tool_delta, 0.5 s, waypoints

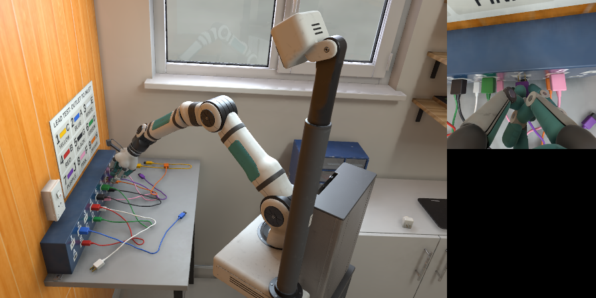R -421 841 1253, -61 79 -7, 66 55 51, 19, tips 0 24 108, -23 9 81, 15 11 146, 4 -9 128, -16 -3 145. Base. Camera 944, 3 48 88, 100 -5 0

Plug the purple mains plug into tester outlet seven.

R501498501526513500485t500505492i503498513m483487488r504497494l520506487 B500500500
